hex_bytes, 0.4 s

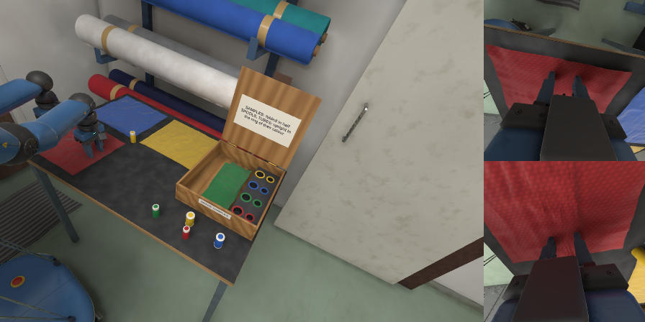R -447 740 718, 0 100 0, 42 0 91, 37. L -628 740 804, 0 100 0, 43 0 90, 37. Base. Camera 753, 15 67 73, 97 -22 0

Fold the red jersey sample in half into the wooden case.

800800800800800800A9B7FB7F88008077FD800A89800800800
